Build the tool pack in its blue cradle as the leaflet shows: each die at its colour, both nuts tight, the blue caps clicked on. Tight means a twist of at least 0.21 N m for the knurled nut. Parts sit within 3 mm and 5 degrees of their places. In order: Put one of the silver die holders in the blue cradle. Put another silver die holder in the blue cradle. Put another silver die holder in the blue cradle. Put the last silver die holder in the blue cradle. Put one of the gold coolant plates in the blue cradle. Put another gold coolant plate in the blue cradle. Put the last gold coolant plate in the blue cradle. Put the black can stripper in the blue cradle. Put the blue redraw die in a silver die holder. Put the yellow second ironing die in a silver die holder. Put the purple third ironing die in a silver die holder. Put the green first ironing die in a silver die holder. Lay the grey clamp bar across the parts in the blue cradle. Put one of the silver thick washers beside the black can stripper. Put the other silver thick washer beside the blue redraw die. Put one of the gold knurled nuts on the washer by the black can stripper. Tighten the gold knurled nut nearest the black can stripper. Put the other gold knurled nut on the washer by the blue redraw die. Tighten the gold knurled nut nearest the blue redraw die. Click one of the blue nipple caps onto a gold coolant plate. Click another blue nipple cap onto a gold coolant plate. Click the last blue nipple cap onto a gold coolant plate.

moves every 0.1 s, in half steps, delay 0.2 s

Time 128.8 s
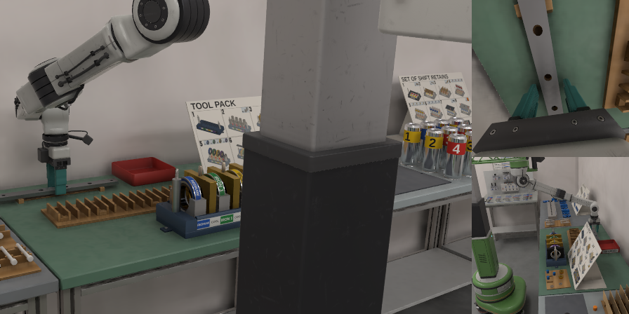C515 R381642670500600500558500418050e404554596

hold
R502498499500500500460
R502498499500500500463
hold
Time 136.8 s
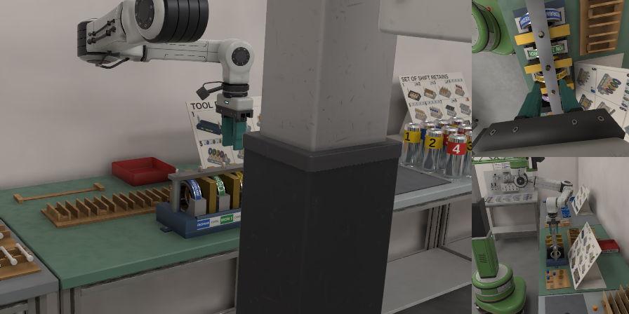C515 R502598642501600500441501581037e422533623

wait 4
B499498500
B497494500
R502500499 B494488500
B492481500
R502500499 B489475500
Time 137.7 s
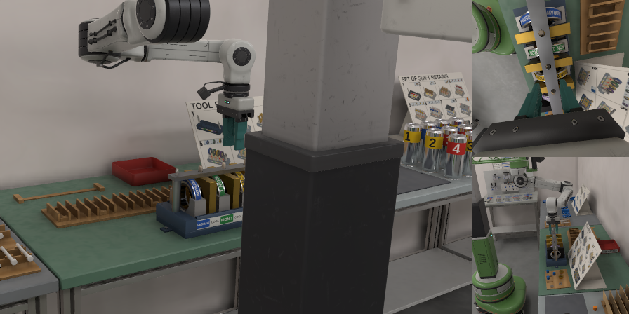C515 R504598642501600500441501581037e425533624

B486470500
B484465500
B482461500
B481458500
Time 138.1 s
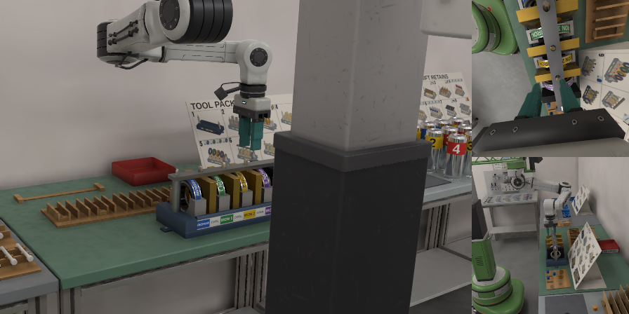C515 R517598645501600500441501581037e439534627

B480456500
B480455500
B480455500
B480457500
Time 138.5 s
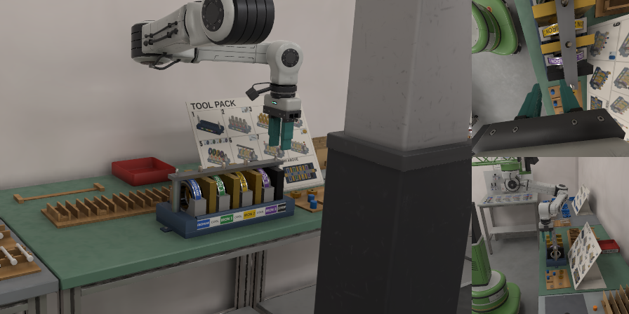C515 R538598649501600500441501581037e460534631

B481459500
B483462500
B485467500
B487472500
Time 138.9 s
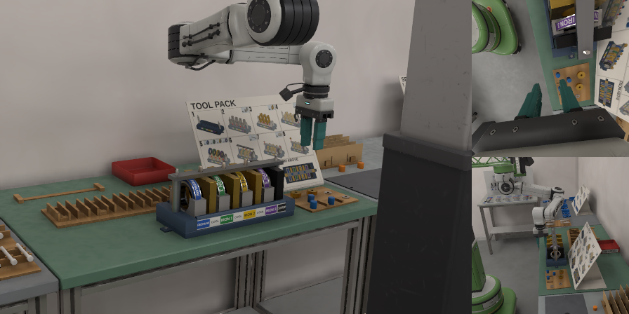C515 R558598653500600500441501581037e480534635

B490477500
B493484500
B495491500
hold
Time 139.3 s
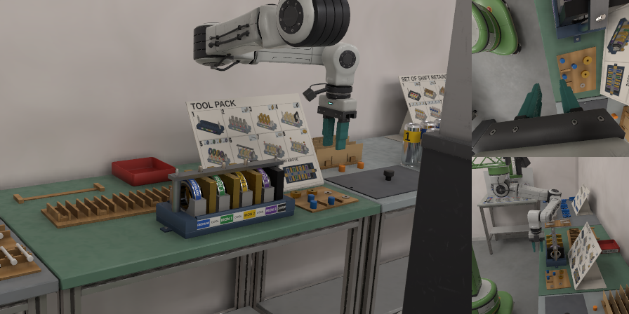C515 R571598656500600500441501581037e491534638

hold
hold
hold
R505510511500484500495
